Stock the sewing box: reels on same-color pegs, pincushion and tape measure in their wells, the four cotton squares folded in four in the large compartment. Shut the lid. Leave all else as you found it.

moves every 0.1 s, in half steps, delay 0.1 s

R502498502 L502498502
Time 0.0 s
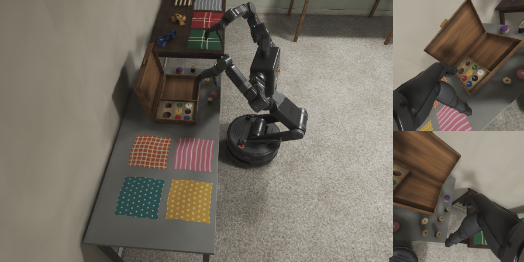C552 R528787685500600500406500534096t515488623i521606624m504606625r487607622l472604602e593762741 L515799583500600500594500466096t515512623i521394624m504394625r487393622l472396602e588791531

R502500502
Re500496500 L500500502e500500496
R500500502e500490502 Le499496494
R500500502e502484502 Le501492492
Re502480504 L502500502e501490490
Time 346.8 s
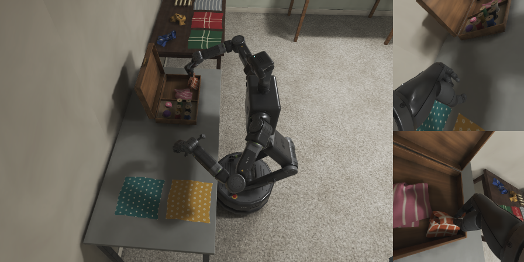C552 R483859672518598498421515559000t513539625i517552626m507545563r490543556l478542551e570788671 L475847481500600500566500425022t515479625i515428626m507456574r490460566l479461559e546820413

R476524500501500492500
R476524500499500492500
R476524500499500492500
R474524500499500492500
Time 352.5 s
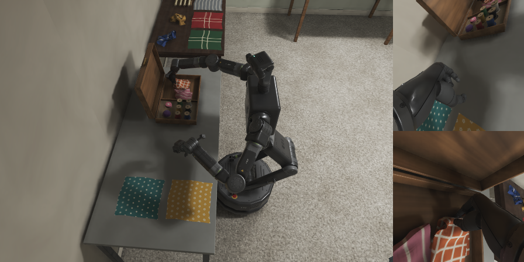C552 R448878674528596498423523559000t513539625i517552626m507545563r490543556l478542551e527804641 L474847481500600500566500425022t515479625i515428626m507456574r490460566l479461559e546820413

R492496501501500508500
R492498501499500508500
R492498501499500508500
R492498501501500510500e501494506
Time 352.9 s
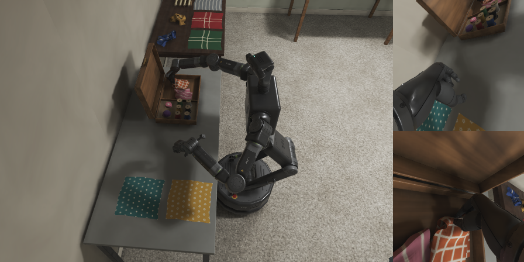C552 R446878675522598498421519559000t513539625i517552626m507545563r490543556l478542551e528804642 L474847481500600500566500425022t515479625i515428626m507456574r490460566l479461559e546820413

R492496501501500510500
R492496501501500508500
R494498501501500506500
R496500500
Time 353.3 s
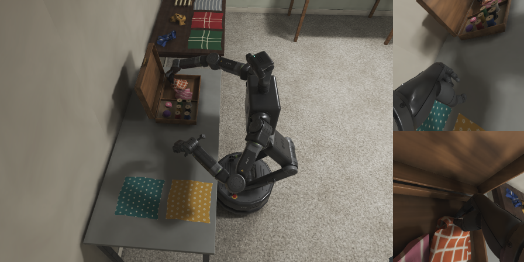C552 R444878675517599499420515559000t513539625i517552626m507545563r490543556l478542551e528803643 L474847481500600500566500425022t515479625i515428626m507456574r490460566l479461559e546820413

R498498500500500502500
R500498498
R502498500500500502500
hold
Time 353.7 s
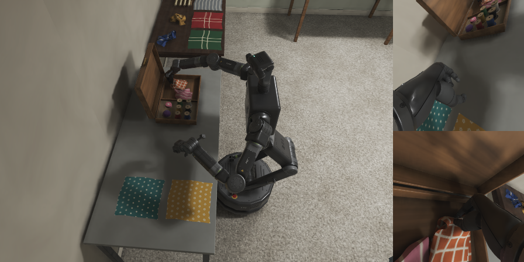C552 R443878675516599499420514559000t513539625i517552626m507545563r490543556l478542551e528803643 L474847481500600500566500425022t515479625i515428626m507456574r490460566l479461559e546820413

hold
hold
Rt505525489i505475488m500500501r500500501l501499501
Rt503509496i501491496m500499506r500500503l501498503
Rt502494499i499508499r500498508l501497506
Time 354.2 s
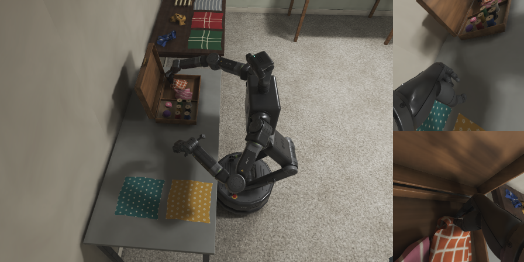C552 R443878675515599499420513559000t513539624i516553626m507544565r490542557l479541552e528803643 L474847481500600500566500425022t515479625i515428626m507456574r490460566l479461559e546820413

Rt502490500i498513500m500498508r500499505l500499505
Rt502489500i498513499m500500506l500499503
Rt501493501i499507500m500500505r500500502l500500502
Rt500498500i500501500
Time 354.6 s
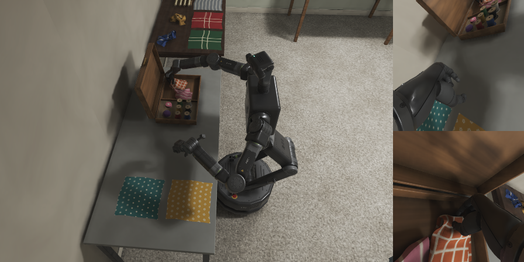C552 R443878675515599499420513559011t515528624i515565625m507543573r490541563l478539557e528803643 L474847481500600500566500425022t515479625i515428626m507456574r490460566l479461559e546820413

Rt500501500r500500502l501500502
Rr500500502
hold
Rr500499501
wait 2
R502494498
R502490498
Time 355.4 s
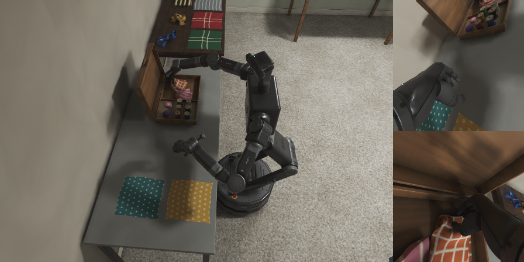C552 R443878675515599499420513559010t515529624i515565625m507543574r490540566l479539559e528803643 L474847481500600500566500425022t515479625i515428626m507456574r490460566l479461559e546820413

R502482500500500502500
R504476500
R504470500500500504500
R504468498500500504500
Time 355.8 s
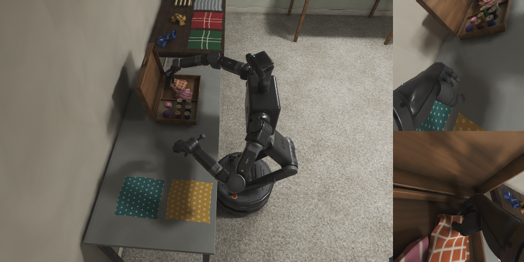C552 R443873675513599499420511559010t515529624i515565625m507543574r490540566l479539559e530800646 L474847481500600500566500425022t515479625i515428626m507456574r490460566l479461559e546820413

R504466500500500504500
R504468498500500504500
R504470498
R504476500500500502500
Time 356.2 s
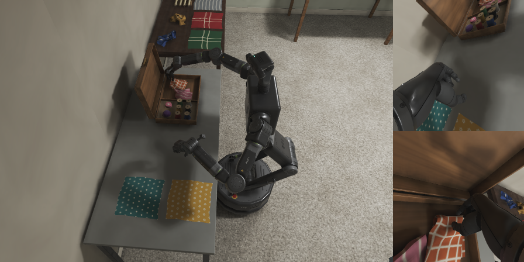C552 R443868675511599499420509559010t515529624i515565625m507543574r490540566l479539559e533796649 L474847481500600500566500425022t515479625i515428626m507456574r490460566l479461559e546820413

R502482500
R502488500
hold
hold
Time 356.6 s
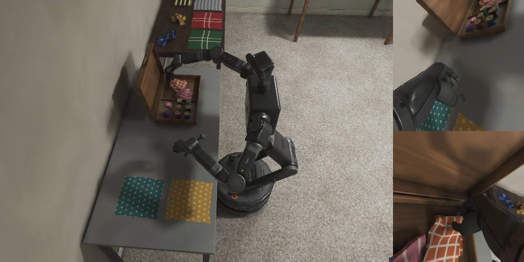C552 R443866675511599499420509559010t515529624i515565625m507543574r490540566l479539559e534794650 L474847481500600500566500425022t515479625i515428626m507456574r490460566l479461559e546820413

hold
R504496500500502502500t500494500i500506500
R506496499500504502500t500492500i500508500
R510496499500510502500
R512496497500514502500e504486504
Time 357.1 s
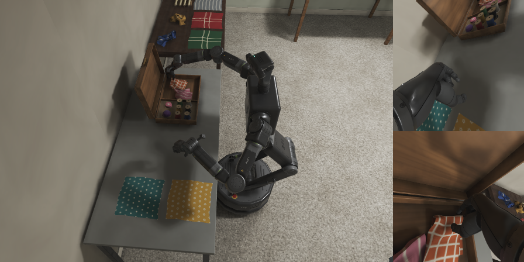C552 R444866675510600499422508562020t515523624i515572625m507543574r490540566l479539559e535794651 L474847481500600500566500425022t515479625i515428626m507456574r490460566l479461559e546820413

R514496497502518504500
R516496496502520504500
R518496496500522504500
R518496498500522504500
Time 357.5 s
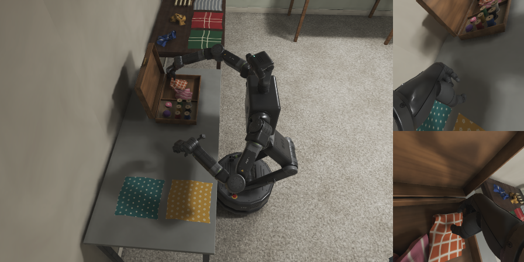C552 R447865674507600499431506572022t515522624i515573625m507543574r490540566l479539559e536791652 L474847481500600500566500425022t515479625i515428626m507456574r490460566l479461559e546820413

R518496498502522504500
R518496496502522502500
R518496496500522502500
R516496496500522504500
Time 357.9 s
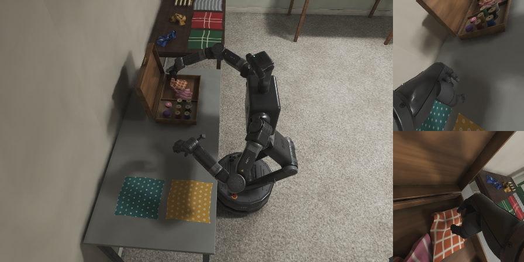C552 R450865673505600499443504582022t515522624i515573625m507543574r490540566l479539559e537789653 L474847481500600500566500425022t515479625i515428626m507456574r490460566l479461559e546820413

R516496498502522504500
R518496498502522504500
R518496498500522504500
R518496496500522504500
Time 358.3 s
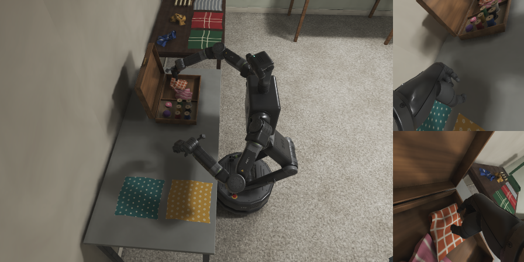C552 R453865673501600499457501590022t515522624i515573625m507543574r490540566l479539559e538789654 L474847481500600500566500425022t515479625i515428626m507456574r490460566l479461559e546820413

R516496496502522502500
R518498496502522502500
R518502496500522502500
R520504498500522500500
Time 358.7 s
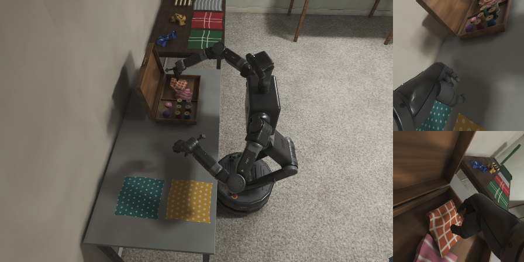C552 R456865673499600500472499596022t515522624i515573625m507543574r490540566l479539559e538788654 L474847481500600500566500425022t515479625i515428626m507456574r490460566l479461559e546820413

R520504496500520500500
R518504496500520500500
R518504498500522500500
R520504498498522500500
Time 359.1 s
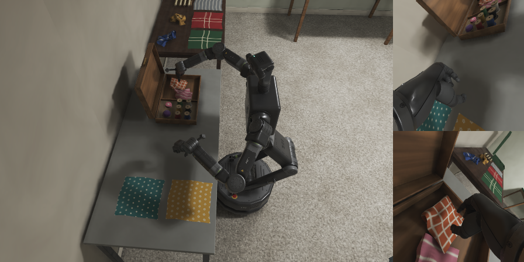C552 R460866672500600500486499599022t515522624i515573625m507543574r490540566l479539559e538789653 L474847481500600500566500425022t515479625i515428626m507456574r490460566l479461559e546820413

R520504496498522500500
R520506496500522500500
R520506498500522498500
R520506498500522498500
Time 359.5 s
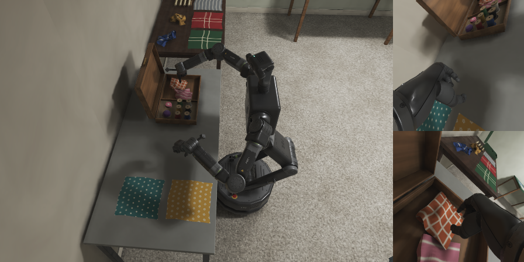C552 R464868672500600500502500600022t515522624i515573625m507543574r490540566l479539559e537790653 L474847481500600500566500425022t515479625i515428626m507456574r490460566l479461559e546820413

R518506498500520500500
R518508496500520500500
R518518496500516500500
R514530497500512500500
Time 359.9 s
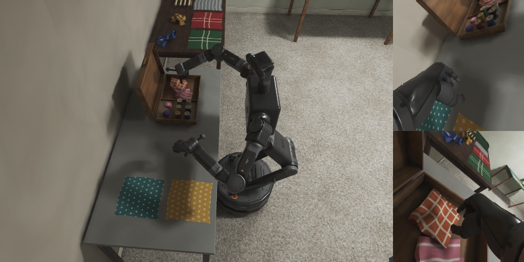C552 R467870671500600500516500599022t515522624i515573625m507543574r490540566l479539559e536792652 L474847481500600500566500425022t515479625i515428626m507456574r490460566l479461559e546820413

R510536499
R504532500
R504524500
R502512500
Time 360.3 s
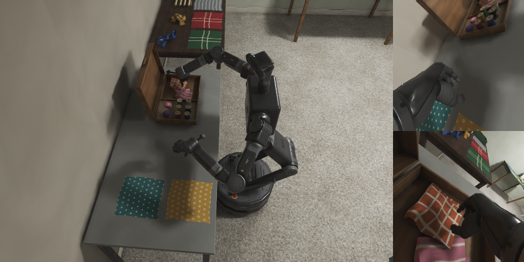C552 R468877671500600500518500598022t515522624i515573625m507543574r490540566l479539559e535796651 L474847481500600500566500425022t515479625i515428626m507456574r490460566l479461559e546820413

R502504500
hold
R502498500
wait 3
R502500500
hold
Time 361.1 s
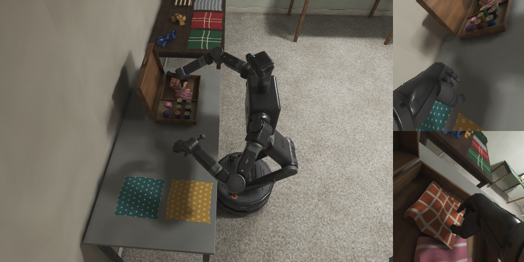C552 R468878671500600500518500598022t515522624i515573625m507543574r490540566l479539559e535796651 L474847481500600500566500425022t515479625i515428626m507456574r490460566l479461559e546820413

R502502500
R500502500
R502502500
R502502500
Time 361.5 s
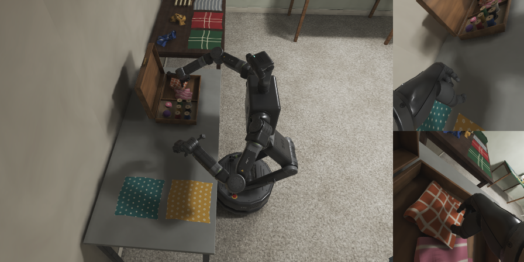C552 R468879671500600500518500598022t515522624i515573625m507543574r490540566l479539559e535797651 L474847481500600500566500425022t515479625i515428626m507456574r490460566l479461559e546820413

R502502500
R502504500
hold
R502502500
hold
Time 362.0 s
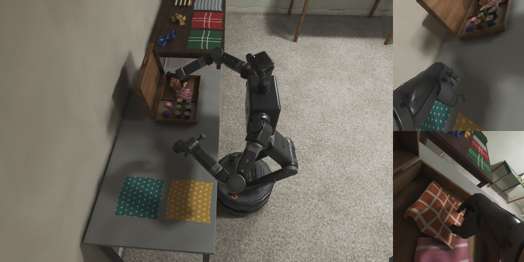C552 R468879671500600500518500598022t515521624i515572625m507543574r490540566l479539559e535797651 L474847481500600500566500425022t515479625i515428626m507456574r490460566l479461559e546820413

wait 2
R500502500i499499500
R494502501
R490502501
R490502501t501500501
R490502503i501500501
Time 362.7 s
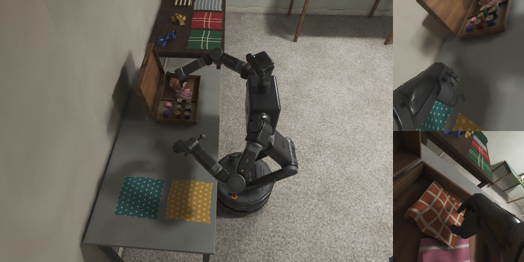C552 R466879671500600500518500598021t515521624i514572625m507543574r490540566l479539559e534798649 L474847481500600500566500425022t515479625i515428626m507456574r490460566l479461559e546820413

R490502503
R488502503i501500500
R488502503t501500500
R488502503
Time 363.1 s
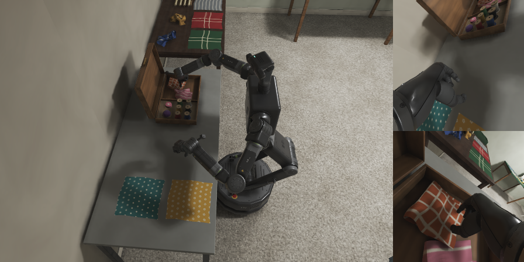C552 R464879672500600500518500598021t514521625i515572626m507543574r490540566l479539559e532799647 L475847481500600500566500425022t515479625i515428626m507456574r490460566l479461559e546820413

R490502503i500501500
R490502501
R490502501t502500499
R488502503
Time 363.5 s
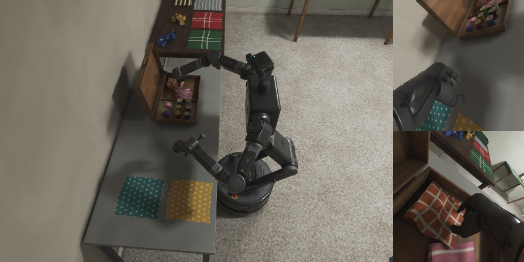C552 R461879673500600500518500598022t515521625i515572625m507543574r490540566l479539559e530800645 L474847481500600500566500425022t515479625i515428626m507456574r490460566l479461559e546820413

R488502503
R488500503
R490500503
R492500501t499500500
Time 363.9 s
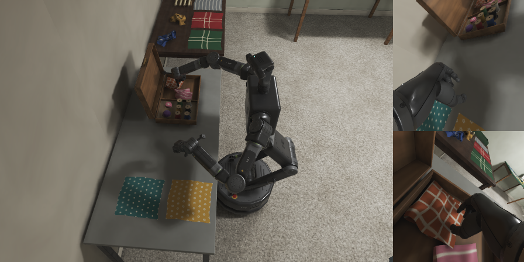C552 R459879674500600500518500598022t516521624i515572625m507543574r490540566l479539559e528801643 L474847481500600500566500425022t515479625i515428626m507456574r490460566l479461559e546820413

hold
hold
hold
R500500502
R494502503
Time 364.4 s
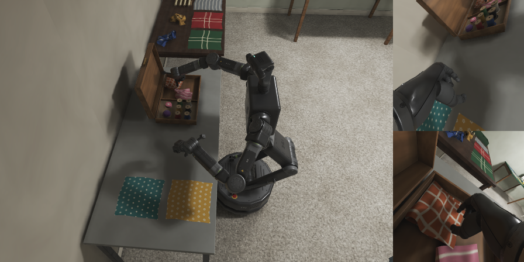C552 R458879674500600500518500598022t515521624i515572625m507543574r490540566l479539559e527802642 L474847481500600500566500425022t515479625i515428626m507456574r490460566l479461559e546820413

R490500501
R490500499
R490500501t500500501
R490500503
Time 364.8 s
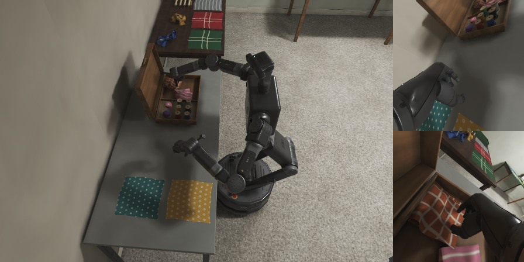C552 R456879674500600500518500598022t515521624i515572625m507543574r490540566l479539559e525803639 L474847481500600500566500425022t515479625i515428626m507456574r490460566l479461559e546820413

R490500501
R490502501
R490500501
R490500501
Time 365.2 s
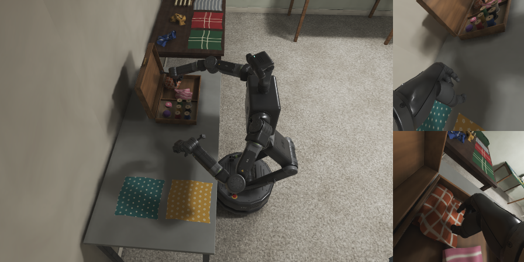C552 R454879674500600500518500598022t514522625i515573625m507543574r490540566l479539559e523805635 L475847481500600500566500425022t515479625i515428626m507456574r490460566l479461559e546820413

R488500501
R488500501
R490500501t502499500i500499500
R490500501
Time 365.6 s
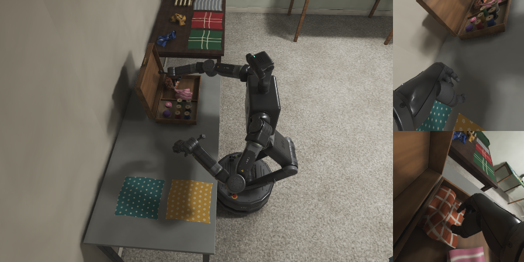C552 R451879674500600500518500598022t515521625i515572625m507543574r490540566l479539559e520808629 L474847481500600500566500425022t515479625i515428626m507456574r490460566l479461559e546820413

hold
Rt501500499
hold
hold
hold
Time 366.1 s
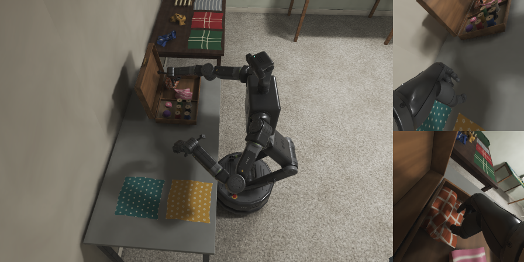C552 R450879674500600500518500598022t516521624i515572625m507543574r490540566l479539559e518811624 L475847481500600500566500425022t515479625i515428626m507456574r490460566l479461559e546820413

Rt500500501
R506500501t499500501
R512500501
R516500500t499500500
R518500498i499501500
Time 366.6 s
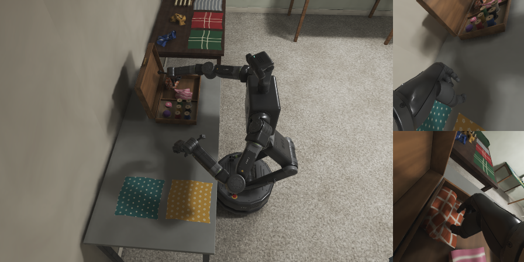C552 R451879674500600500518500598021t516521625i515572625m507543574r490540566l479539559e521807631 L474847481500600500566500425022t515479625i515428626m507456574r490460566l479461559e546820413

R518500498
R516500498
R516500500
R516500500
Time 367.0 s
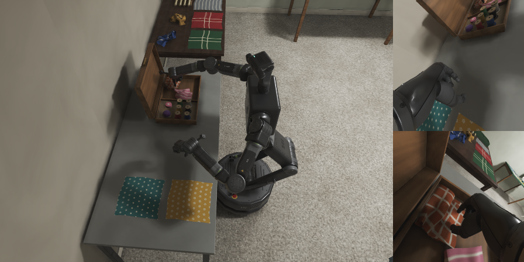C552 R454879674500600500518500598022t515522624i515572625m507543574r490540566l479539559e524805636 L474847481500600500566500425022t515479625i515428626m507456574r490460566l479461559e546820413

R518500500
R518500498t499500500i501500500
R518500498
R516500500
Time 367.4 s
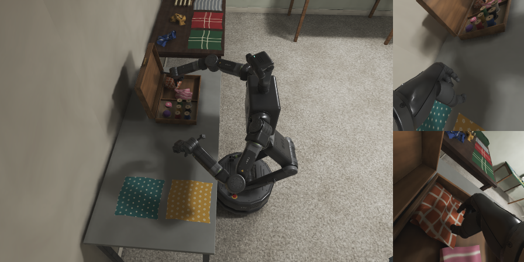C552 R456879674500600500518500598022t515522624i515572625m507543574r490540566l479539559e527803641 L474847481500600500566500425022t515479625i515428626m507456574r490460566l479461559e546820413

R516500500
R516500500
R518500500i499501500
R518500498
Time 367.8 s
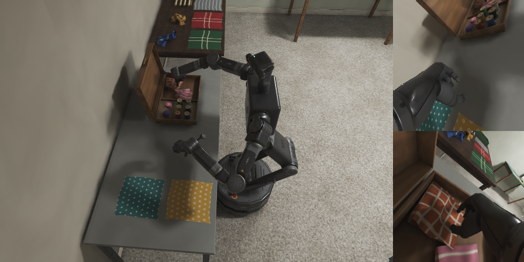C552 R459879673500600500518500598021t515522624i515572625m507543574r490540566l479539559e529802644 L474847481500600500566500425022t515479625i515428626m507456574r490460566l479461559e546820413

R516500498
R516500498t499499500
hold
hold
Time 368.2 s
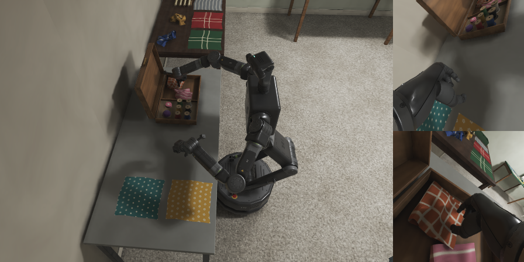C552 R462879673500600500518500598022t515521624i515573625m507543574r490540566l479539559e531801646 L474847481500600500566500425022t515479625i515428626m507456574r490460566l479461559e546820413

R504500502
Rt499500500
hold
Rt500505500i500496500
R504502502
Rt500505500i500495500
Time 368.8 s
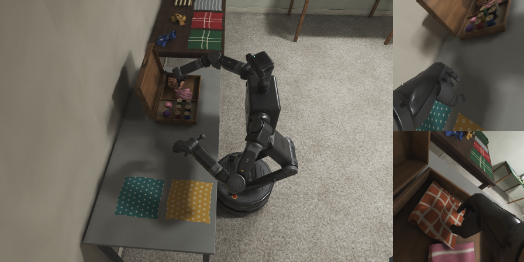C552 R462879673500600500518500598018t515524624i515570625m507543574r490540566l479539559e531801646 L474847481500600500566500425022t515479625i515428626m507456574r490460566l479461559e546820413

Rt500505500i500495500
Rt500505500i500495500
Rt500505500i500495500
Rt500505500i500495500
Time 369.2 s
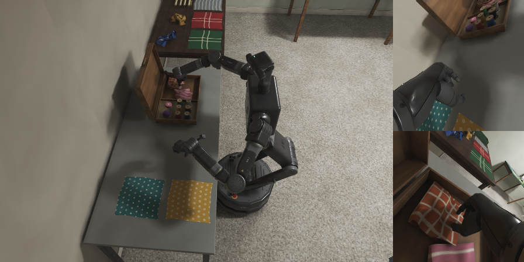C552 R462879673500600500518500598011t515528625i515565626m507543574r490540566l479539559e531801646 L474847481500600500566500425022t515479625i515428626m507456574r490460566l479461559e546820413

Rt500505500i501495500
Rt500506500i501494500
Rt500506500i501494500
Rt500506500i500494500
